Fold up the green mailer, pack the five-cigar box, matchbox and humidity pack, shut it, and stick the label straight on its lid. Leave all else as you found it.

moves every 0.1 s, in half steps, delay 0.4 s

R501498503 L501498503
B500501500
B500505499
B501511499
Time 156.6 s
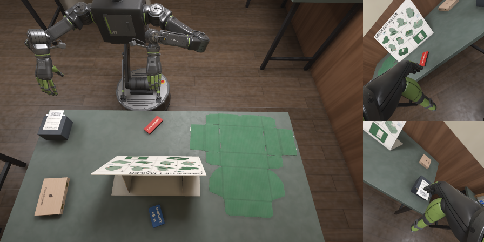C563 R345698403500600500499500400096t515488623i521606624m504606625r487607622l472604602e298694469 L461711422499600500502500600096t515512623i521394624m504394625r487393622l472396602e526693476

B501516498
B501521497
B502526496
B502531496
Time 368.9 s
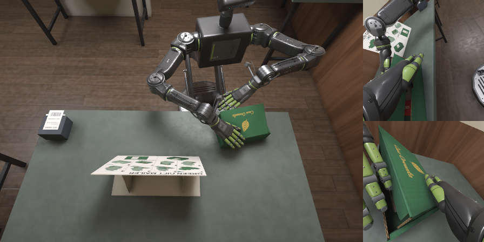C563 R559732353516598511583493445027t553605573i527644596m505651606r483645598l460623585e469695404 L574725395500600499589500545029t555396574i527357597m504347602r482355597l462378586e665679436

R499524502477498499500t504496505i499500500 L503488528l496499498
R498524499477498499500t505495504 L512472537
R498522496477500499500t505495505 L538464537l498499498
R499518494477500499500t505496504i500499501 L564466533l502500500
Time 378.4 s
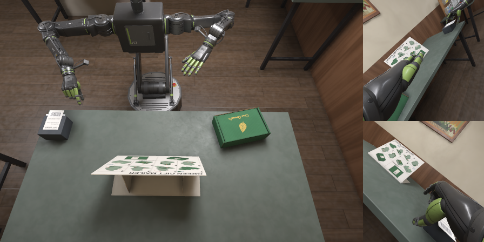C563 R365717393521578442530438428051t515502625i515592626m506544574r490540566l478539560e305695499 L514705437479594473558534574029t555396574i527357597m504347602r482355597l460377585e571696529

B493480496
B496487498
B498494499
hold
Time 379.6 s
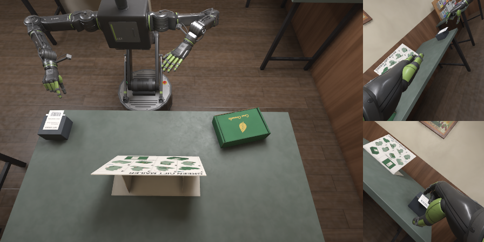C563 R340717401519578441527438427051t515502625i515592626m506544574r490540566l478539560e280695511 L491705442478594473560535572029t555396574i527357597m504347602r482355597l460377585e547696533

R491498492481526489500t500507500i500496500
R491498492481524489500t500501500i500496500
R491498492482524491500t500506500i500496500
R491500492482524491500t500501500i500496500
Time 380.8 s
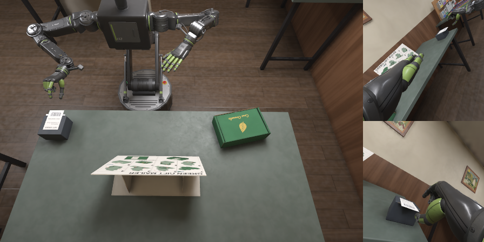C563 R334716396499551414484415450032t515514624i515578626m506544574r490540566l478539560e282702502 L491705442478594474560535572029t555396574i527357597m504347602r482355597l460377585e547696533

R499526468t500504500i500497500r501500500
R499526468i500496500
R497522469t500508499i501492499m500500498r500500498l500500498
R497516469t500504500i500496500m500500501r499500500l500499500
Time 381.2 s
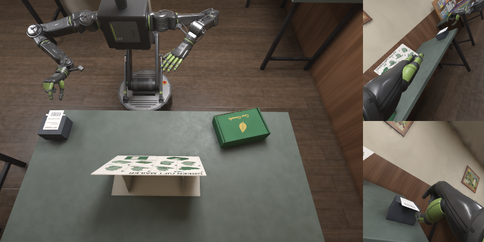C563 R334718394499551414484415450025t515518624i515574625m506543574r490540566l479539560e283703500 L491705442478594473560535572029t555396574i527357597m504347602r482355597l460377585e547696533

R499510468t499503500m500500501
R499506468t500501500i500499500m500500501r500500501l500500501
R499502466t500507499i500492498m500500498r500500499l500501499
R498500467t500501500i500498500m500501500r500500501l500501500
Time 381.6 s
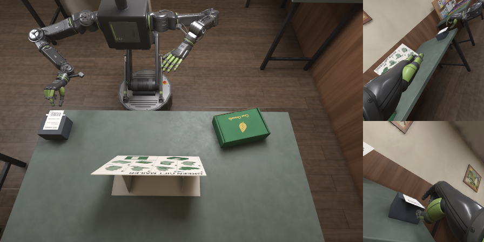C563 R334723388499551414484415449016t516524624i516568625m506543573r490540565l479539559e284706496 L491705442478594473560535572029t555396574i527357597m504347602r482355597l460377585e547696533

R498500482t500506499i500494499m500500499r500500499l500500499
Rt500500501i500501500m500500501r500500501l500500501
Rt500506499i500495499m500500499r500500499l500500499
Rt500499500i500501500m500500501r500500501l501500500
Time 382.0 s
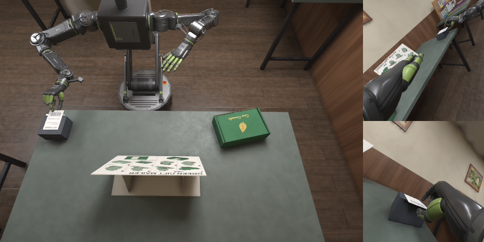C563 R334724380499552414484415449010t515528624i516563624m506543573r490540565l479539559e287708491 L491705442478594474560535572029t555396574i527357597m504347602r482355597l460377585e547696533

Rt500504499i500495499m500500499r500500499l501500499
Rt500501501i500500501m500500501r500500501l500500501
Rl500500501
Rt500501501i500500501
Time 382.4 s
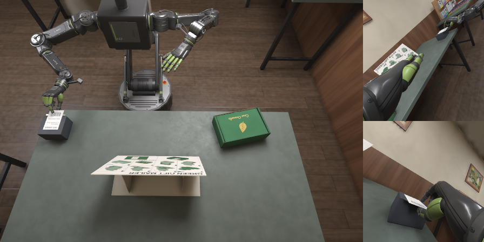C563 R334724379499551414484415449006t515532623i516561624m506543573r490540565l478539559e287709490 L491705442478594474560535572029t555396574i527357597m504347602r482355597l460377585e547696533

Rt500504501i500497501
Rt500504500
Rt499505500i500495500
Rt499506500i500494500
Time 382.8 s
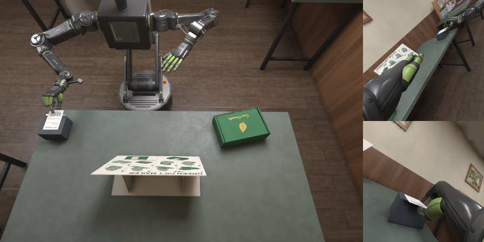C563 R334724379499551414484415449004t515533624i516561625m506543574r490540566l479539560e287709490 L491705442478594474560535572029t555396574i527357597m504347602r482355597l460377585e547696533

Rt500505500i501494500
hold
Rt501507497i502491497m500500499r500500499l500500499
R501500498t501513495i502486494m500500497r500500497l500500497
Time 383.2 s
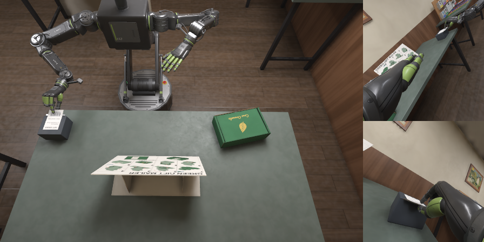C563 R334724379499551414484415449000t515538625i516556626m506543574r490540566l479539560e287709490 L491705442478594474560535572029t555396574i527357597m504347602r482355597l460377585e547696533

Rt502516493i503483492l501500497
Rt502515494m500500497r500500497
Rm500500497r500500497l501501498
Rm500500497l501500498
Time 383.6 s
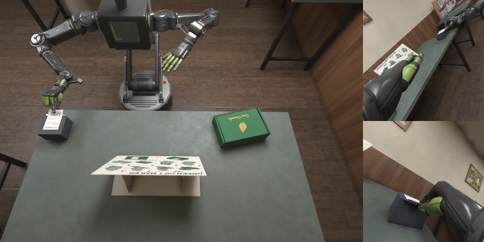C563 R334724379499551414484415449000t515541624i517553626m506543573r490540566l479539559e287709490 L491705442478594474560535572029t555396574i527357597m504347602r482355597l460377585e547696533

R503498499i496484493m500500497r500500497l500500498
R503486499m500500497r500500497l500500498
R504472498
R503464495500500500500t502515494i494485493m500500497r500501497l500501498
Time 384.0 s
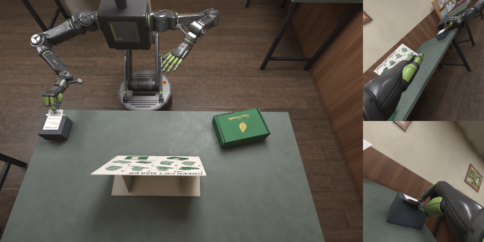C563 R334724379499551414484415450000t516542624i524552625m506544569r490540561l479540555e287709490 L491705442478594474560535572029t555396574i527357597m504347602r482355597l460377585e547696533

R503460495
R502460494t504514495m500501498l500501498
R498462492t507508497i497491496m500501498r500501499
R499464494t506504499i497495498m500501499l500501499e498480496
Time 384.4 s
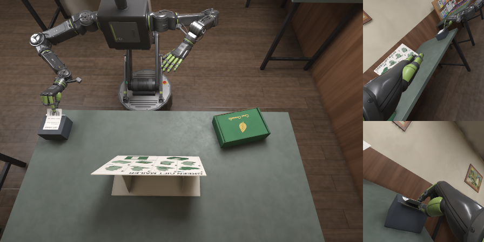C563 R334720378499551414483415450000t516543624i524549625m506544565r490540558l479540553e287708490 L491705441478594474560534572029t555396574i527357597m504347602r482355597l460377585e547696533

R499464497r499502500e501482496
R500462500m500500501e496484502
R501464503e497484501
R498464506t508507498e498490503
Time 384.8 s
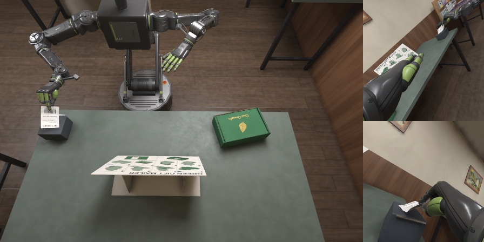C563 R334712377499551414484415450000t512544623i519551625m506545563r490541557l478541551e287706489 L491705442478594474560535572029t555396574i527357597m504347602r482355597l460377585e547696533

R498466506r500500499
R499480504m500500499
Ri501493497
Rt509508498
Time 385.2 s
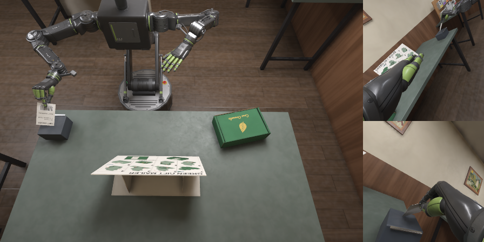C563 R334705377499551414484415450000t512543623i517551625m506545564r490543557l478542551e287702488 L491705442478594474560535572029t555396574i527357597m504347602r482355597l460377585e547696533

Ri501492497r500501500
Rt509509497
Ri501491497 B500503500
B500509499
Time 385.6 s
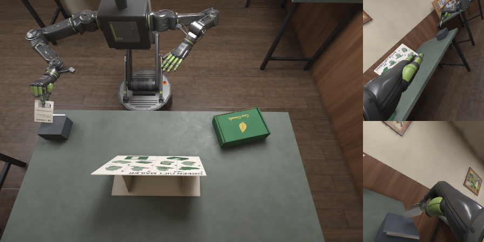C563 R334701378499551414484415450000t512543623i517551625m506545563r490542556l478542551e287701489 L491705442478594474560535572029t555396574i527357597m504347602r482355597l460377585e547696533

Ri501490496 B500515498
B500521498
Rt510510496 B500527497
Rt510511496 B501533496
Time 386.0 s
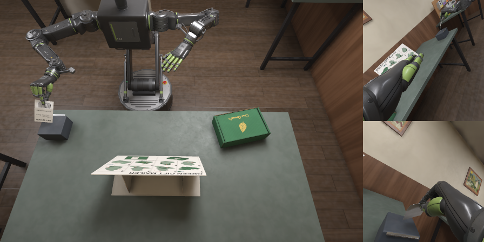C563 R334701378499551414484415450000t512543623i517552625m506545563r490543556l478542551e287701489 L491705442478594474560534572029t555396574i527357597m504347602r482355597l460377585e547696533

B501538496
B501543496
Ri502490496 B500548495
Rt511512496 B500553494
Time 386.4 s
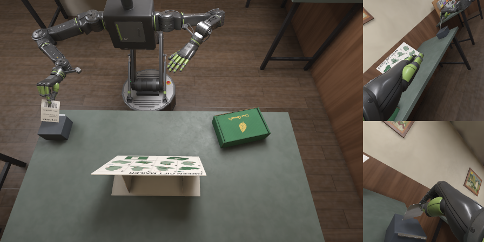C563 R345701379498551414483415450000t512543623i517551625m506545563r490543556l478542551e299701490 L502705441478594474561534572029t555396574i527357597m504347602r482355597l460377585e560696532

Ri502489496 B501556494
Ri501489495 B501560493
B501563493
Rt511513495i502488495 B501566493
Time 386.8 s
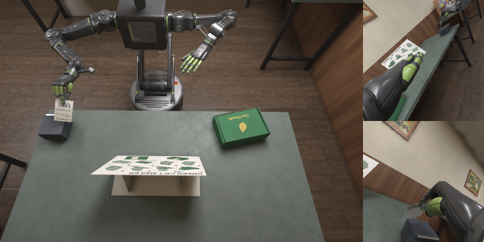C563 R361701379497551414482415450000t512543623i517551625m506545563r490543556l478542551e313701491 L519705439477594474562534571029t555396574i527357597m504347602r482355597l460377585e575696530

B501568493
Rt511514495 B501569492
Ri502487495 B501570492
B501571492
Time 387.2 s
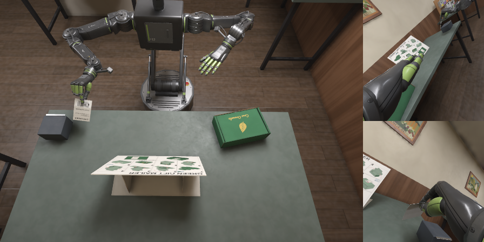C563 R385701380495551414481415450000t512543623i517551625m506545563r490543556l478542551e339701493 L544705437477594475563534570029t555396574i527357597m504347602r482355597l460377585e601696527

B501572492
Ri501485494 B501571492
B501570493
B501568493
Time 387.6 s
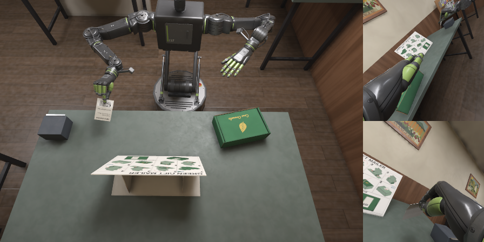C563 R415701380493551414480415451000t513544623i519551625m506545563r490543556l478542551e376701495 L576705433476594475565535568029t555396574i527357597m504347602r482355597l460377585e639696520

Ri498484493 B501566493
B501564493
B501561493
Ri500486493 B501557494
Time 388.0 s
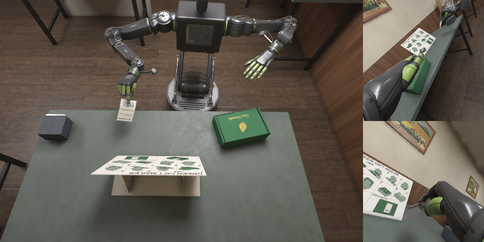C563 R440701380491551415479415451000t515544623i522550626m506545563r490543556l478542551e398701495 L601705429475594476566535567029t555396574i527357597m504347602r482355597l460377585e662696516

B501553494
B501549495
B501544495
B500539496
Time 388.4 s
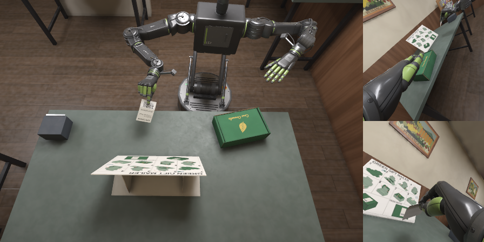C563 R464701379489551415478415452000t513543623i519550626m506545563r490543556l478542551e426701495 L627705425475594476568535565029t555396574i527357597m504347602r482355597l460377585e690696510

B500534496
B500529497
B500523497
B500516498
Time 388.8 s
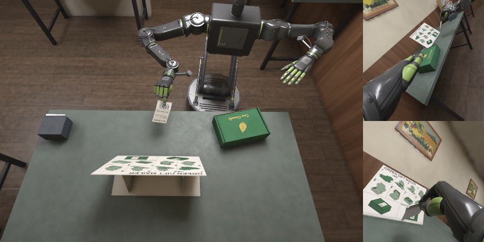C563 R484701377487551415478415452000t514544623i520551625m506545563r490543556l478542551e451701494 L648705420474594477569535564029t555396574i527357597m504347602r482355597l460377585e715696504

B500510499
hold
hold
hold
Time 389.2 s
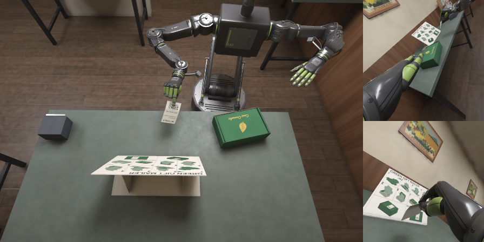C563 R493701377487551415477415452000t514544623i520551625m506545563r490543556l478542551e460701494 L657705419474594477569535563029t555396574i527357597m504347602r482355597l460377585e724696502

hold
hold
hold
hold
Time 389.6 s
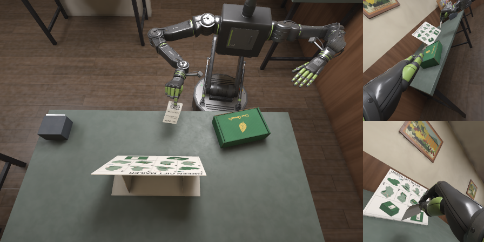C563 R494701377487551415477415452000t514544623i520551625m506545563r490543556l478542551e462701494 L658705419474594477569535563029t555396574i527357597m504347602r482355597l460377585e726696502

hold
R541494493499498487500 L486508471501504498500
R583490488498494477500 L472516441501510498500
R602492481499492473500 L466522425501512498500
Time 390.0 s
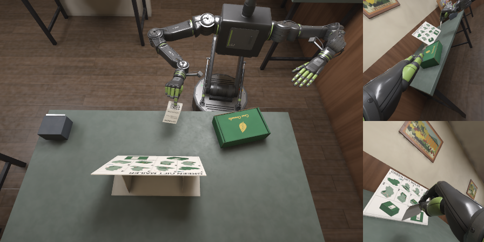C563 R494701377487551415477415452000t514544623i520551625m506545563r490543556l478542551e462701494 L658705419474594477569535563029t555396574i527357597m504347602r482355597l460377585e726696502

R599492482499494473500e527510434 L468522426501510498500
R598490486498494474500e534510431 L467520430501510498500
R598488486497494476500e538514432 L466518432499512497500
R598492486497494479500e547518430 L466518432499512497500
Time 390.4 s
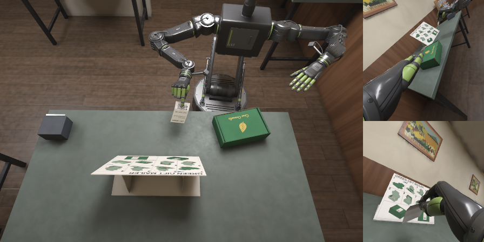C563 R509699375497552414467419452000t514544623i520551625m506545563r490543556l478542551e466703485 L653708408474594479573533559029t555396574i527357597m504347602r482355597l460377585e726693490

R598496486498496484500e551516431 L466520432501510498500
R598498486499498487500e559514429 L466520432501510498500
R598498486499498490500e568512430 L466518432498510499500
R598500486498498492500e572512435 L466518432498510499500
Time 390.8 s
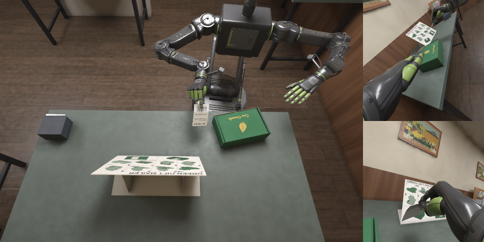C563 R528698372509550414456424451000t514544623i520551625m506545563r490543556l478542551e472705473 L647712394474595482578531554029t555396574i527357597m504347602r482355597l460377585e722691476

R600500487498498492500e576510440 L466518432499512497500
R600500487498498492500e580508445 L465518433499512497500
R594502488499498494500e580506452 L466516432499510497500
R567514494499498497500 L466518432499510497500
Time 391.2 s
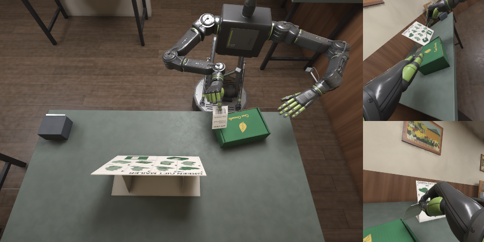C563 R551698369515549414450429451000t514544623i520551625m506545563r490543556l478542551e485708458 L640717379474595485582530548029t555396574i527357597m504347602r482355597l460377585e715691459

R536522497499498497500 L467516437501510498500
R513518499 L478508464
L492500490
L502496501497500501500
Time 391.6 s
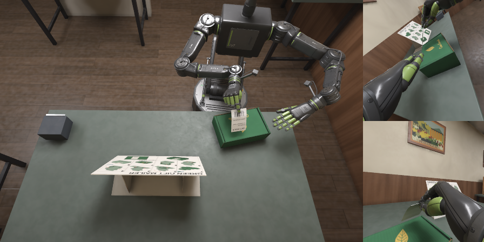C563 R572699367519548414448431450000t514544623i520551625m506545563r490543556l478542551e502710446 L633722363475596488587528541029t555396574i527357597m504347602r482355597l460377585e703692444

L501496503
hold
hold
hold
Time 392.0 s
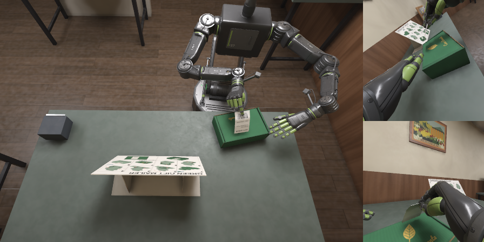C563 R575702366520547414447431450000t514544623i520551625m506545563r490543556l478542551e507713445 L630724356474596490589528537029t555396574i527357597m504347602r482355597l460377585e693694436

R497496505 L497496505
R496496507
L497496505
L498496503
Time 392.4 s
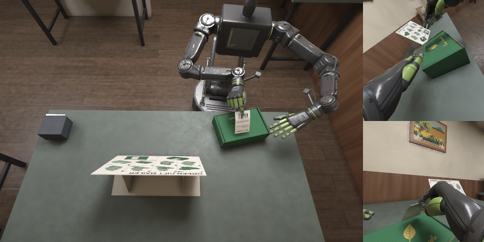C563 R575702366520547414447431450000t514544623i520551625m506545563r490543556l478542551e507713445 L630724356474596489589528537029t555396574i527357597m504347602r482355597l460377585e693694436

hold
hold
R499512502
R498526503
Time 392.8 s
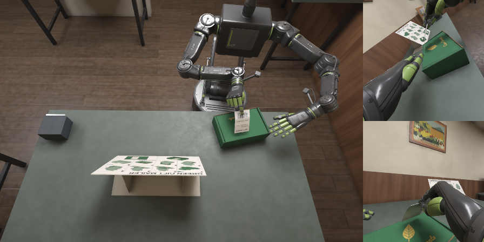C563 R575702367520547414447431450000t514544623i520551625m506545563r490543556l478542551e506713445 L629724357474596489589528537029t555396574i527357597m504347602r482355597l460377585e694694436

R498532506
R497532508498500499500e496514507
R497530512
R494530516497500498500
R495530518496500499500
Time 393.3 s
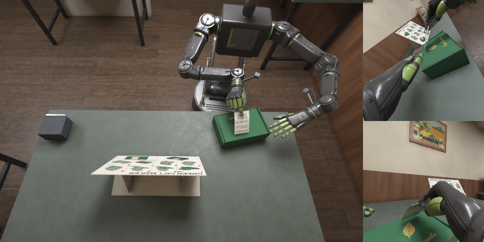C563 R575705367520547414447431450000t514544623i520551625m506545563r490543556l478542551e506715446 L630724357474596489589528537029t555396574i527357597m504347602r482355597l460377585e694694436

R496528517496500499500
R496516509
R498504503
hold
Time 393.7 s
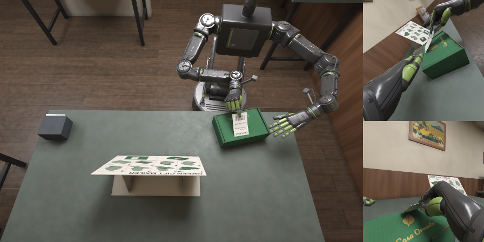C563 R574712369520546413447431451000t514544623i520551625m506545563r490543556l478542551e505718447 L630724357474596489588528537029t555396574i527357597m504347602r482355597l460377585e694693436

hold
hold
hold
R501496503
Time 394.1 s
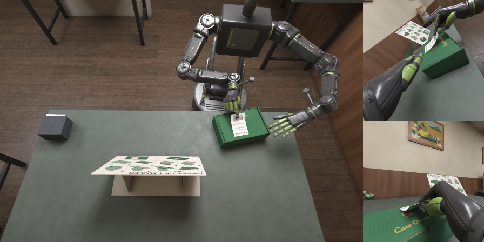C563 R574716371520544413446430452000t514544623i520551625m506545563r490543556l478542551e504722449 L630724357474596489589528537029t555396574i527357597m504347602r482355597l460377585e694694436

hold
hold
hold
R502502504500498500500 L459504507500504500500e484500492
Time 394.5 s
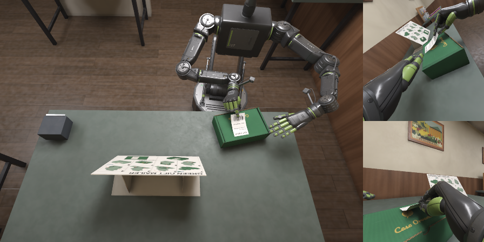C563 R574716371520544413446430452000t514544623i520551625m506545563r490543556l478542551e504721449 L630724357474596489588528537029t555396574i527357597m504347602r482355597l460377585e694694436

R506506506 L420510512499510502500e468502479
R506508506500498500500 L403512515499512502500e459504475
R504508505502496501500 L405514516498512503500e457510474
R504510505506498502500 L405514516498512503500e451510472
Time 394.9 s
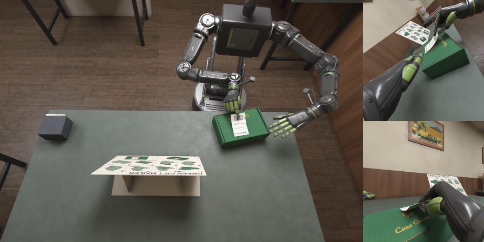C563 R574716371520544413446430452000t514544623i520551625m506545563r490543556l478542551e504721449 L629724357474596489588528537029t555396574i527357597m504347602r482355597l460377585e694694436

R501508506509500501500 L413514514499512502500e452508478
R499504504 L446524509499506502500
L482536505
R499498502 L502538501
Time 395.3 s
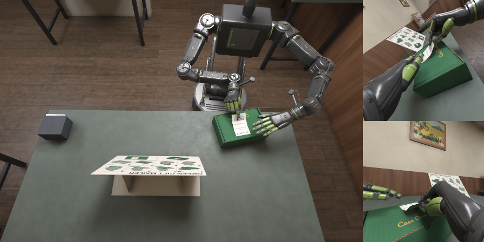C563 R575718371522546414448431450000t514544623i520551625m506545563r490543556l478542551e504722449 L608727359472595491591530529029t555396574i527357597m504347602r482355597l460377585e686694431

L505534503
L507532504
L509532504r500501501
L508528503r500502502
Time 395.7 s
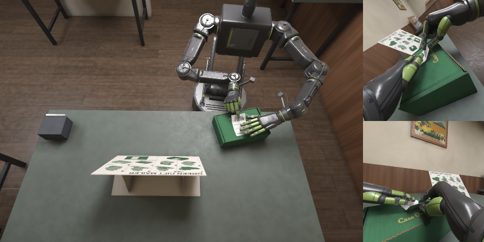C563 R576719372522548415448432448000t514544623i520551625m506545563r490543556l478542551e505722449 L599734360471595492592530525029t555396574i527357597m504347602r482355597l460377585e679697428

R500498500503500502500 L505522503m500503504l500499499
R501496498518500505500e502478489 Lr500505505l500499499
R501494496536500507500 Lm499505506
R501492496547500509500 Li500505506m499506508l500501501
